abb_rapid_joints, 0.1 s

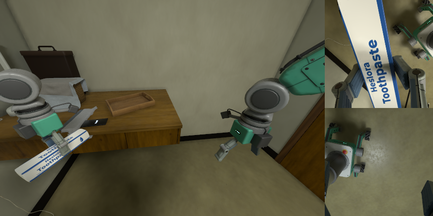R joints 169 21 8 137 -37 -40 34, 330 -300 254, 0 0 -100, -1 -100 0, 116. L joints 123 51 66 115 -70 -84 29, 443 282 271, 1 0 -100, -50 -87 0, 42. Torso joints 333. Base. Head -10 28. Camera 133 -13 565, 87 -15 -47, -17 -99 0
T_ROB_R: MoveAbsJ [168.5,21.4,8.4,136.8,-36.8,-39.9,34.5], vmax, fine, tool0;
T_ROB_R: g_MoveTo 116.0;
T_ROB_L: MoveAbsJ [123.3,50.6,66.3,114.7,-70.5,-84.1,28.9], vmax, fine, tool0;
T_ROB_L: g_MoveTo 41.7;
Set_torso [333.2];
Set_base [0.0,0.0,0.0];
Set_head [-9.9,28.1];

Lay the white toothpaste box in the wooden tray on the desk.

T_ROB_L: MoveAbsJ [123.3,50.7,66.4,114.8,-70.5,-84.1,29.0], vmax, fine, tool0;
T_ROB_L: g_MoveTo 37.0;
Set_base [63.2,-12.7,-1.6];
Set_head [-9.8,28.1];
